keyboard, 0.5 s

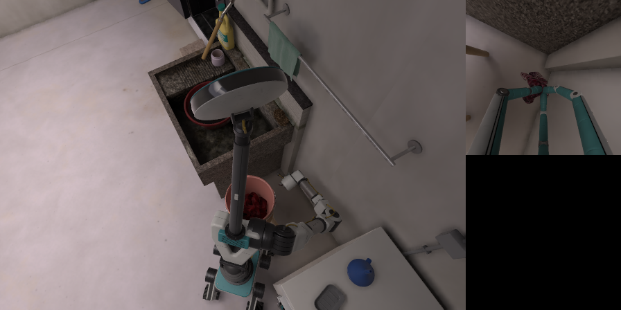R 236 1935 692, 9 91 40, 93 -22 29, 1, tips 0 -10 199, 3 2 200, -7 5 199. Base. Camera 2230, -8 90 42, 100 9 0

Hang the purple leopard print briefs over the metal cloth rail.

> r45 w1 z72
